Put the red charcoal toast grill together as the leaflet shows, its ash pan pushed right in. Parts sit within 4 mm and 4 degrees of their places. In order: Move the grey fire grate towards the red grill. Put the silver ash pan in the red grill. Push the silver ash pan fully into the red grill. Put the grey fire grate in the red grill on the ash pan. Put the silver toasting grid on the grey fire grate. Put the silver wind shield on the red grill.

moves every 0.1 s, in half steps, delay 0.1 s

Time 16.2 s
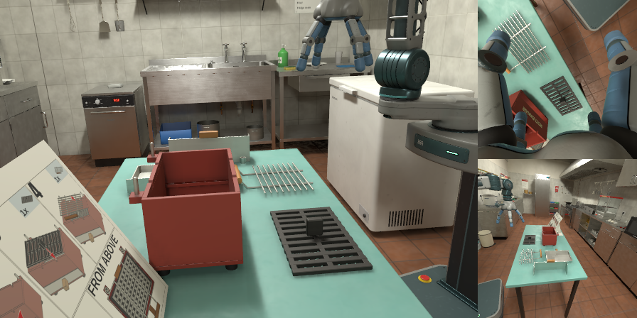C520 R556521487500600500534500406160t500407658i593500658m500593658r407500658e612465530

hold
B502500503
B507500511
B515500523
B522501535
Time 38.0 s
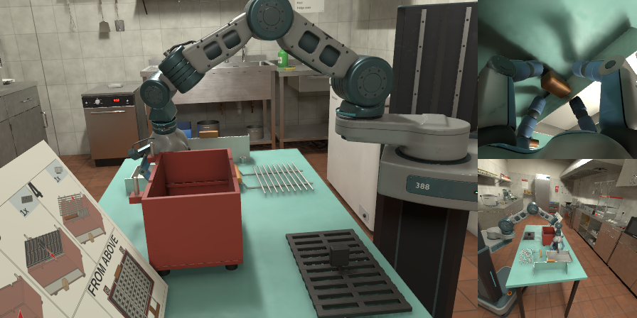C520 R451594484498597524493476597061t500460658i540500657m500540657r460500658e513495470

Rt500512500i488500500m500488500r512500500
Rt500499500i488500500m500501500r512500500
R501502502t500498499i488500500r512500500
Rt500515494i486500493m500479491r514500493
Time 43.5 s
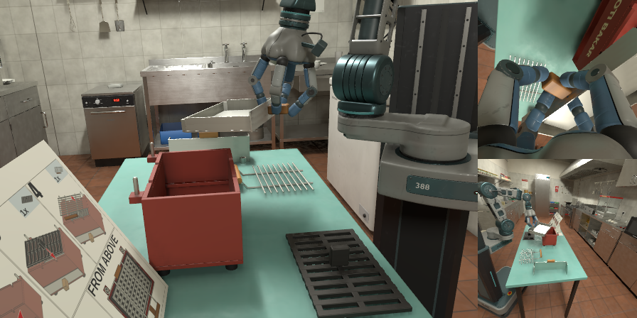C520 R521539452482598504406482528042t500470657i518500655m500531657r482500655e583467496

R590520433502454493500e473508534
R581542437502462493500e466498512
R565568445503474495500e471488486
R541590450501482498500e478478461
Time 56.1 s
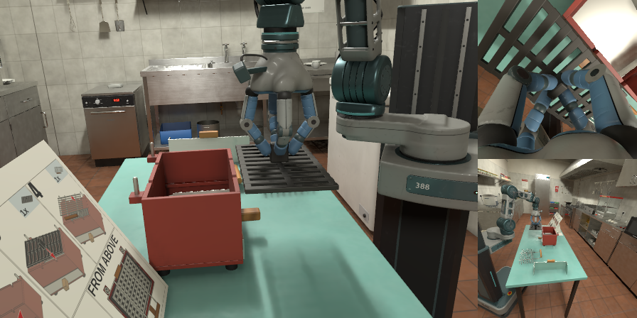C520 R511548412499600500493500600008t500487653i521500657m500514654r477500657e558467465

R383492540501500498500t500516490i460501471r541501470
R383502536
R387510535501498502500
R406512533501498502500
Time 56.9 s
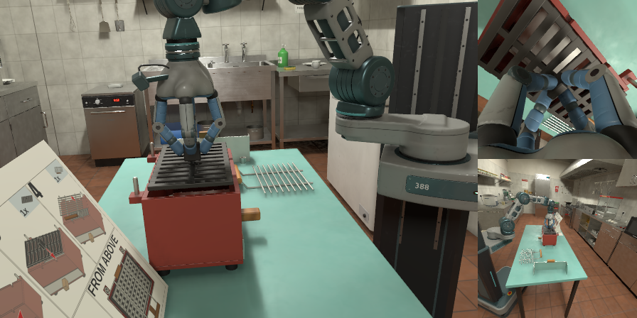C520 R473552425500600502492499600008t500487653i521500657m500514654r477500657e536477459

hold
R502492499
Ri460501470m500471478r541501470
R502500499
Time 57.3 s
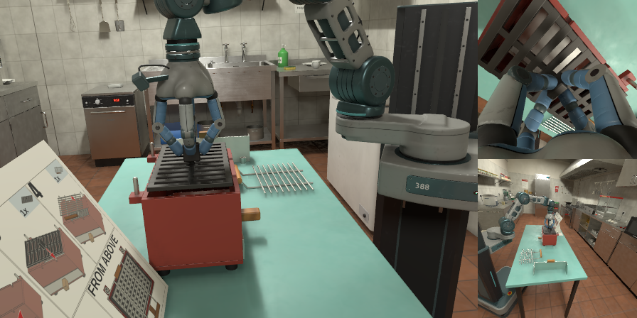C520 R473552424500600502491498600008t500487653i521500657m500513654r477500657e536477459

R504508499498500501500
R504514499
R502518501
R502532501e492514502
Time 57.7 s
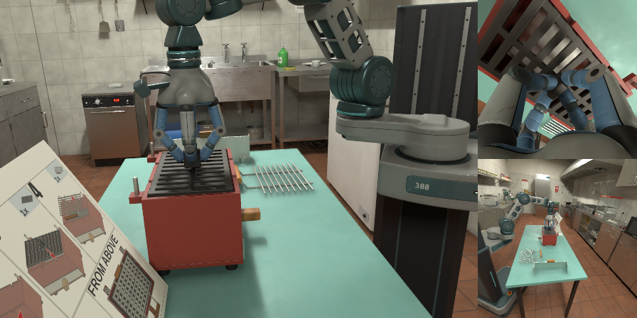C520 R474556424500600501492499600008t500487653i521500657m500514654r477500657e536478460

R500546500t500515491i460501470r541501470
R502554501i460501470r541501470
R502550499i460501470r541501470
R502536501i460501470r541501469
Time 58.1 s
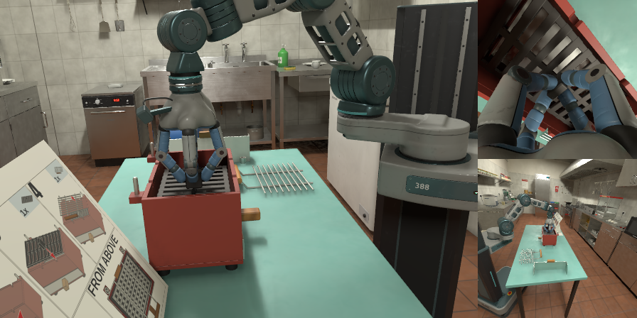C520 R473567424500600501492499600008t500487653i521500657m500513654r477500657e534481459

R501520502i460501470r542501469
R502506501i460501470r542501469
Ri460501470r541501469
Ri460501470r541501470
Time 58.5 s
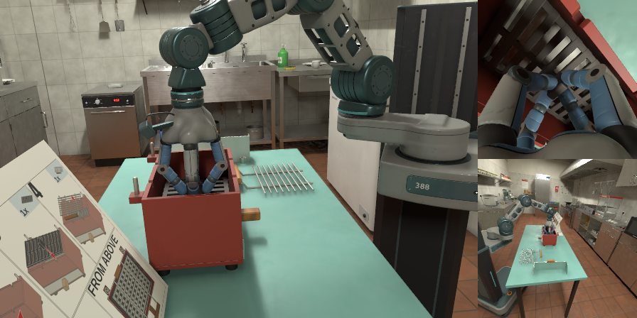C520 R473572424499600501492499600008t500487653i521500657m500513654r477500657e532482459

Ri460501470r541501470
R502502499t500512493i468501479m500477484r533501479
Rt500504498i488500495m500492496r512500495
Rt500499500i501500500m500501500r499500500
Rt500497500i503500500m500503500r497500500
Rt500495500i505500500m500505500r495500500
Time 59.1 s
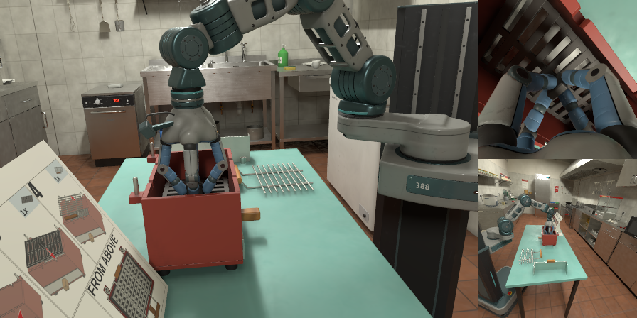C520 R473572424499600501492499600010t500486654i523500658m500515655r476500658e532482459

Rt500487502i508500499m500513501r491500499
Rt500487503i508500499m500513502r494500499
Ri504500500m500510502r497500500
Rt500496502m500505502
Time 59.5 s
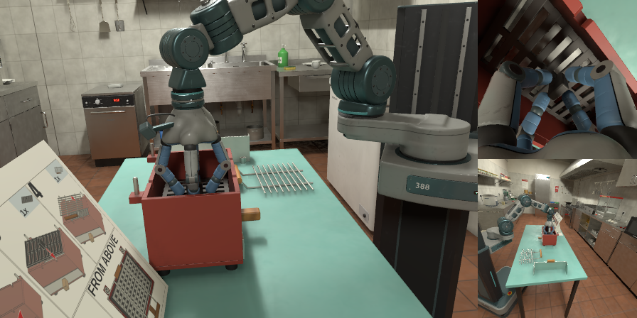C520 R474573424500600501491499600033t500474655i530500657m500526656r469500657e532482459

Rt500498501
Rr501500500
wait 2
R500478500t500497500i502500500m500503500r498500500
R500454500
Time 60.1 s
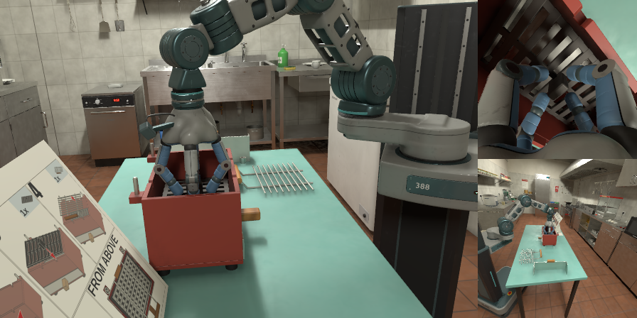C520 R474573424500600501491499600042t500470657i531500657m500531657r469500657e532482459

R500430500
R501420504
R505432524499506498500
R511452549499514498500
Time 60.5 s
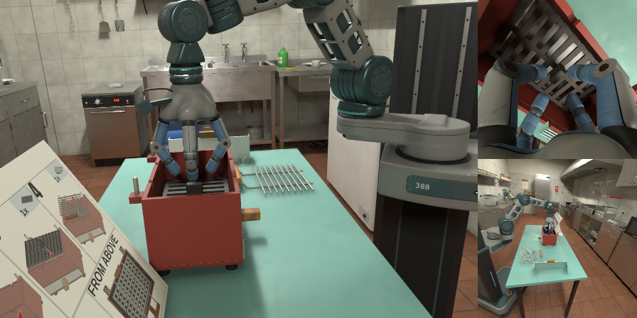C520 R474560425499600500491499600048t500467657i533500658m500533658r467500657e535479460

R517472583499522498500
R520482607500528500500e540482569
R524490618500530500500
R527496621500532500500
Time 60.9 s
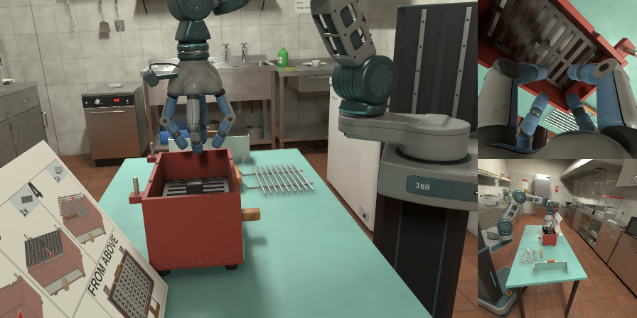C520 R477552440500600500506500600048t500467657i533500658m500534658r467500657e541474470

R526510618499532498500
R527524615499532498500
R528544611500532500500
R529560600500530500500
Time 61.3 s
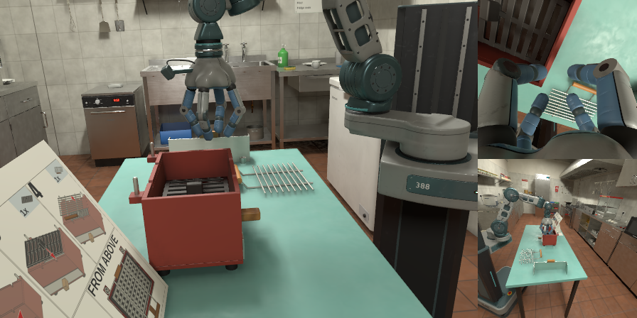C520 R482554465500600499529501596048t500467657i533500658m500534658r467500657e550471483

R529576589502528499500e510510539
R530586583502528499500
R528588577502526499500
R526584570500524500500
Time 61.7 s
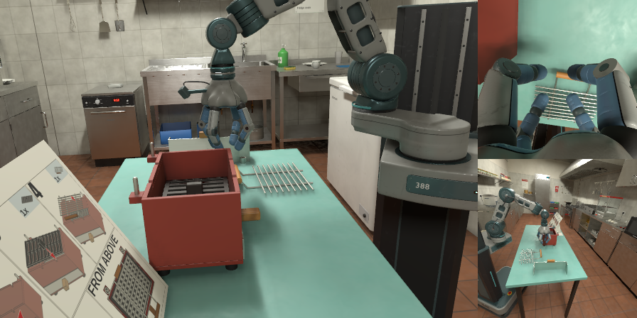C520 R488570485500600500549500587048t500467657i533500658m500534658r467500657e553472492

R520568557500520500500
R517546541501516502500
R508524520
hold
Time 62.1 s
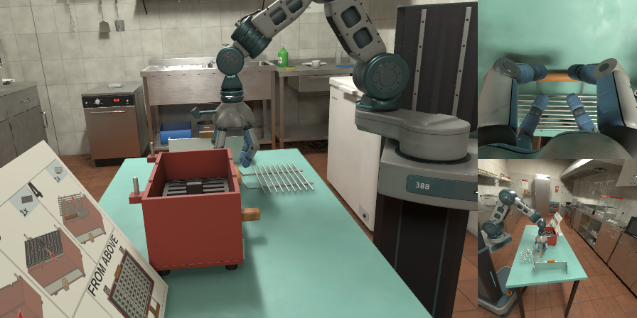C520 R493584497500600500561500579048t500467657i533500658m500534658r467500657e550475497

hold
hold
hold
hold
R500516500
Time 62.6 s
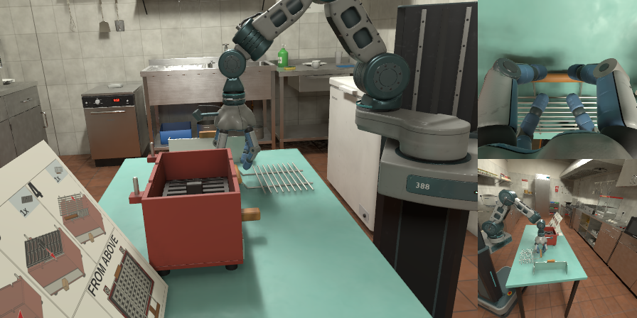C520 R493585498500600500562500578048t500467657i533500658m500534658r467500657e550475497

R500532500
R498540501
R498538501
R502534499
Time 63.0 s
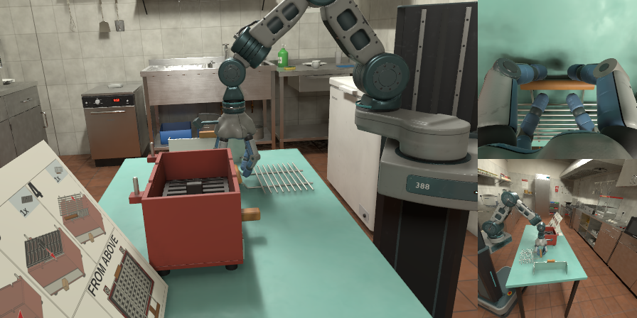C520 R493592498500600500562500578048t500467657i533500658m500534658r467500657e547477497

R502528499500500500500
R500516500
hold
hold
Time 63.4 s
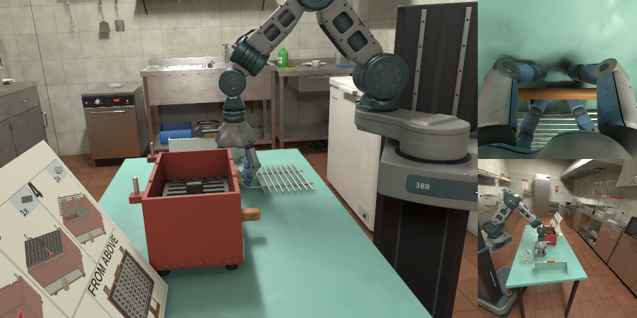C520 R493597498500600500562500578048t500467657i533500658m500534658r467500657e543480497

hold
Rt500511500i488500500m500488500r512500500
hold
Rt500512500i488500500m500488500r512500500
Rt500512500i487500500m500487500r512500500
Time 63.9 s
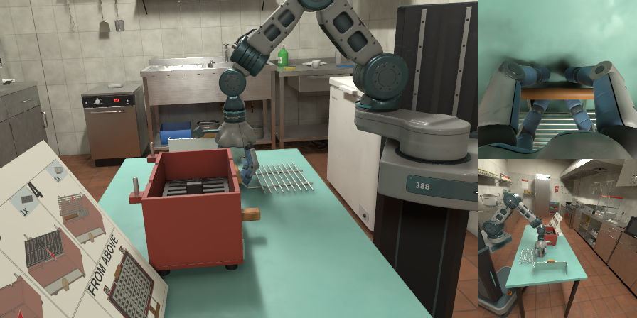C520 R493597498500600500562500578032t500475657i526500658m500526658r475500658e543480497

Rt500503499i495500498m500495498r505500498
Rt500511494i481500490m500481490r519500490
Rt500503499i495500498m500495498r505500498
Rt500512495i482500491m500483491r517500491
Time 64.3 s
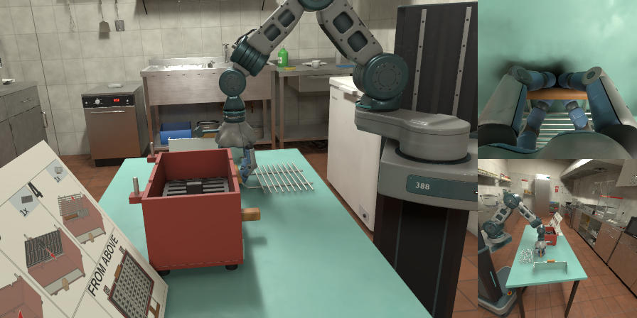C520 R493597498500600500562500578010t500485656i514500655m500514655r486500655e543480497

Rt500518489i471500480m500472481r528500481
Rt500523485i465500473m500466474r534500474
Rt500520486e492494494
Re486488490
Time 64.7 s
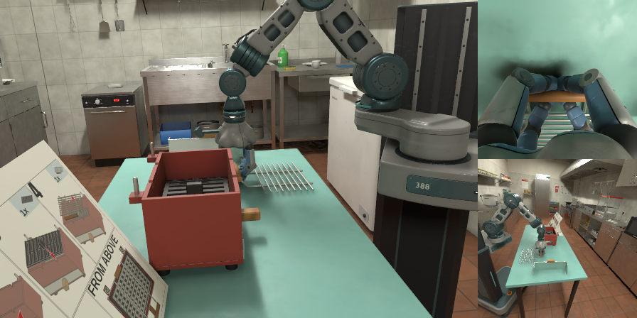C520 R493597498500600500562500578000t500490654i509500654m500509654r491500654e543480497

Ri469500475e485486486
Re485486484
Re484488482
Re485488479
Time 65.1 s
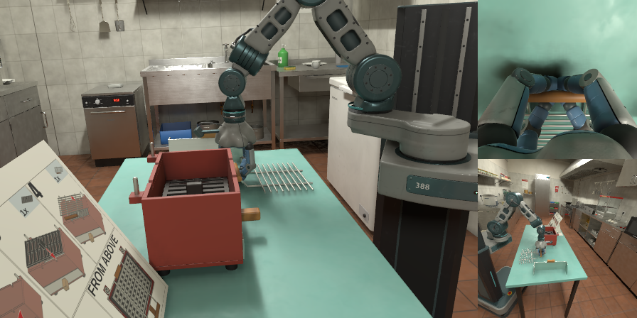C520 R493597498500600500562500578000t500490653i509500654m500509654r491500654e540477495

Re485490479
Re487492479
R500498500e487494477
Re489494476
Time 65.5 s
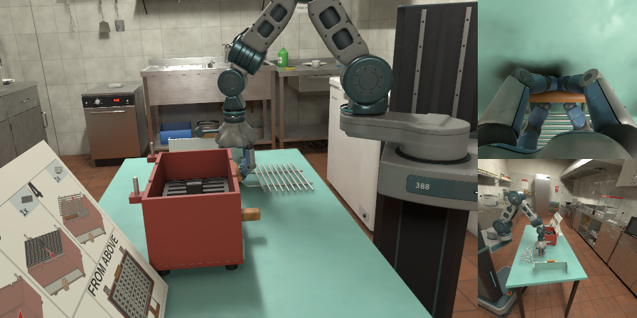C520 R493597498500600500562500578000t500490653i509500654m500509654r491500654e537475491

Re489496476
Re490498476
Re492500475
Re492500475
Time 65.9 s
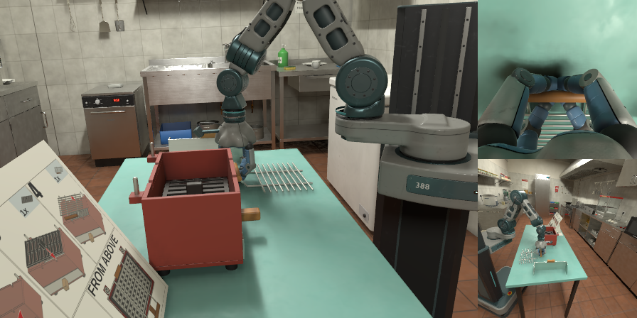C520 R493597498500600500562500578000t500490653i509500654m500509654r491500654e535474486

Re492500475
Re494502475
Re496504474
Re496506474
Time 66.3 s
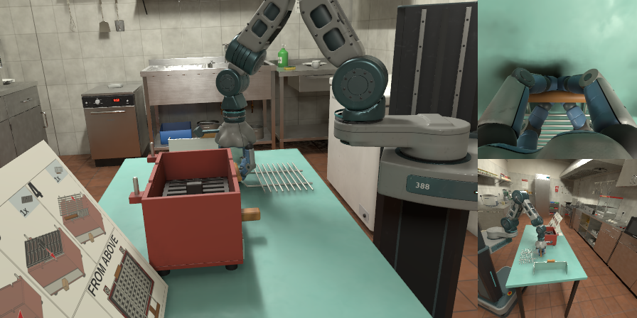C520 R493597498500600500562500578000t500490653i509500654m500509654r491500654e533474481

Re496506474
Re499508475
Re501508475
Re501510475
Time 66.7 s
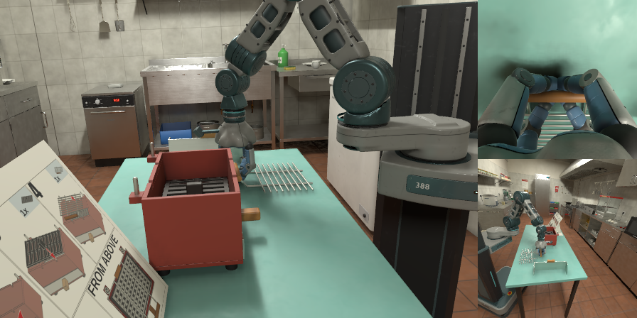C520 R493597498500600500562500578000t500490653i509500654m500509654r491500654e533476476

Re503512474
R502496499
R506480500e516498478
R513458502
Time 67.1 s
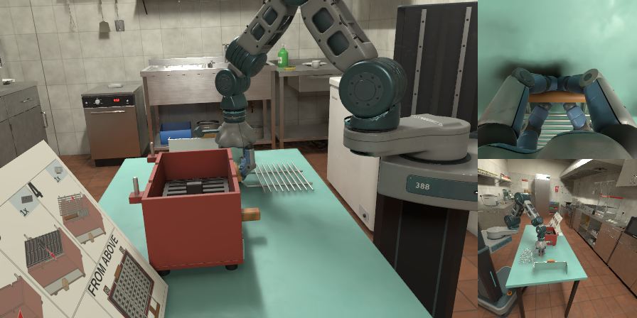C520 R493596498500600500562500578000t500490653i509500654m500509654r491500654e534477470

R525432501501500502500
R534416502499500504500
R545410505499500509500
R554414504498500513500
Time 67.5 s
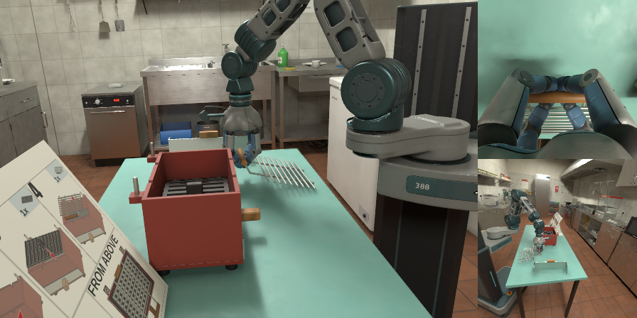C520 R498584499498600500562501578000t500490653i509500654m500509654r491500654e543472465

R563420508498500513500
R572426509498500513500
R580434509498500513500
R586444509496500514500
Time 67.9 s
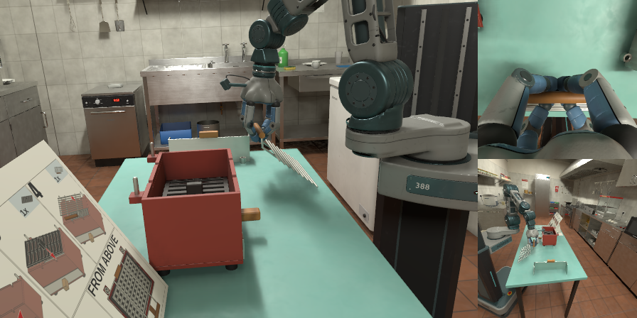C520 R510567500488599500562508578000t500490653i509500654m500509654r491500654e560465455

R591454512496500514500
R591464512496500514500
R581470511497500511500
R563470508498500507500e482502482
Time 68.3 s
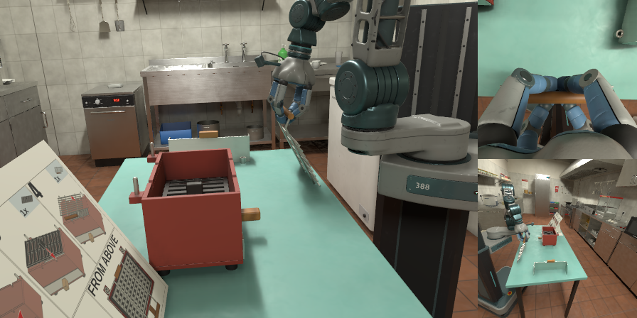C520 R529557502476597498560516578000t500490653i509500654m500509654r491500654e568466443

R537462505497500503500e488498493
R517456501498500501500
R505470503
R501488504
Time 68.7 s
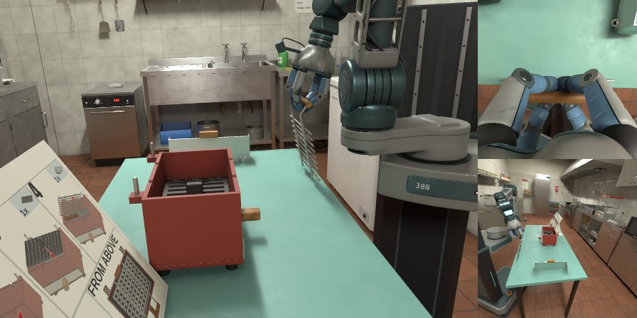C520 R537549503472596497559519578000t500490653i509500654m500509654r491500654e565466439

hold
hold
hold
hold
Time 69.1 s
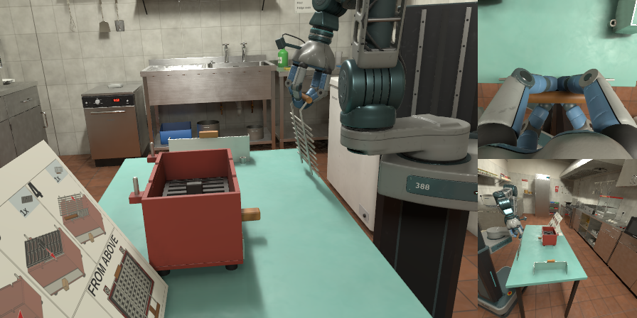C520 R538548504473596497560519578000t500490653i509500654m500509654r491500654e565466439

R493496498501490498500
R484494495503476495500
R470492492503460491500
R462492493504450486500
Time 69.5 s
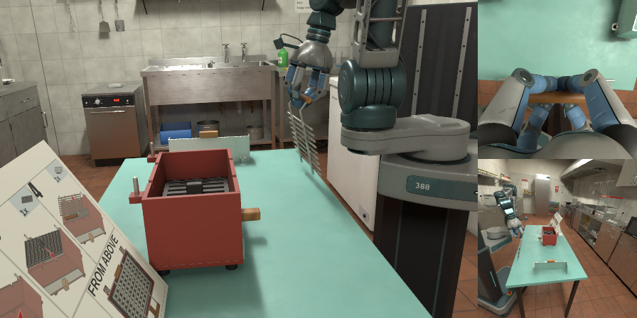C520 R536548503475597496553518583000t500490653i509500654m500509654r491500654e566466440

R455494491506442486500
R452496487507438488500
R452494487509438487500
R452492487511438488500
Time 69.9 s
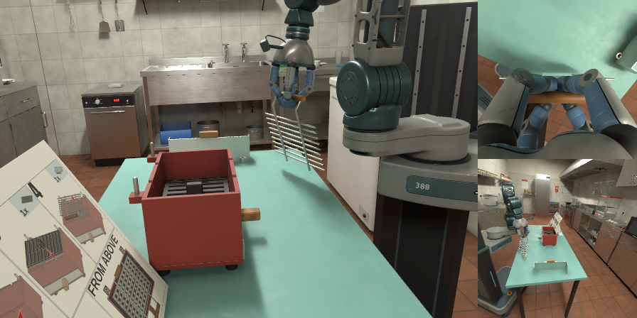C520 R527547501487599491518511598000t500490653i509500654m500509654r491500654e568465445

R452488487514438490500
R454484487516438491500
R454480487517438493500
R454478485517438495500
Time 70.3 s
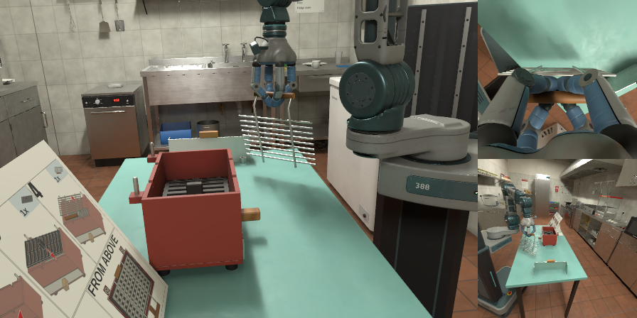C520 R518545499498600497473502596000t500490653i509500654m500509654r491500654e566465448

R451472484518438497500
R453466483518438497500
R452462481518438499500
R452458479520436502500
